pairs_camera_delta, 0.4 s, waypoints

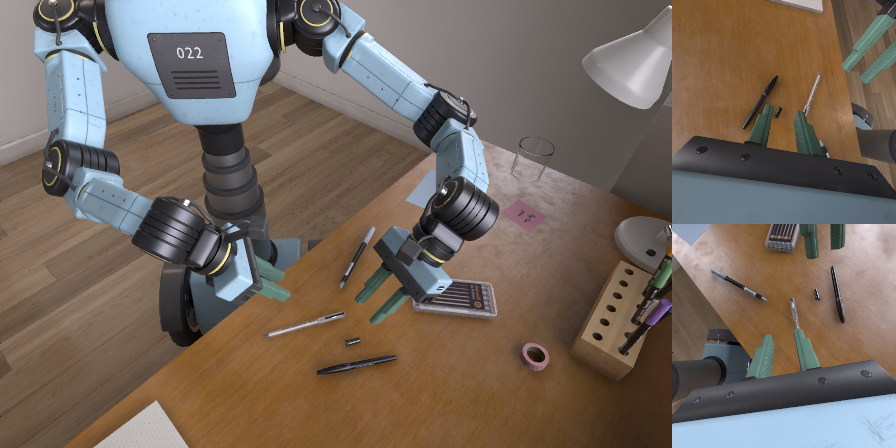R -94 99 681, 58 44 69, 31 66 -68, 30. L 55 129 656, -59 72 35, -52 -68 52, 31. Camera 653, 1 -71 -70

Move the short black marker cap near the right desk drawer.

R: position x=+1 y=-8 z=+1 rotation rx=+0.2 ry=-0.1 rz=-0.1 | L: position x=-4 y=+23 z=+24 rotation rx=-4.1 ry=+14.4 rz=+4.8
